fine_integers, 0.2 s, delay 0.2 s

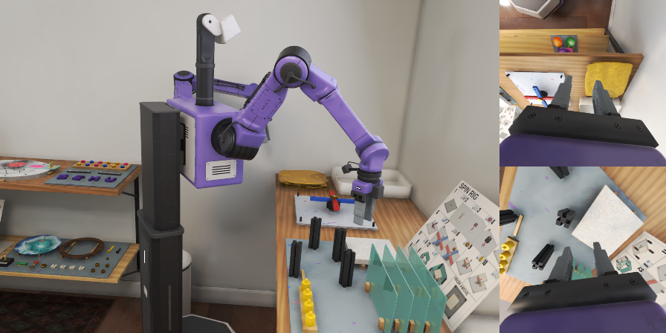R 372 -489 162, 0 1 -100, 96 29 0, 40. L 444 251 232, 20 -18 -96, 66 75 0, 40. Base. Camera -494 -1383 666, 45 85 -29, 89 -45 5
37198,-48905,16178,-18768,-25162,-75,4006,44450,25148,23192,10237,26932,-1361,4032,0,0,0

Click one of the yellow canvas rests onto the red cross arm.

28170,-53659,16229,-19598,-24527,-40,4006,39431,34047,23020,11974,28863,-35,4032,1,-1,-1
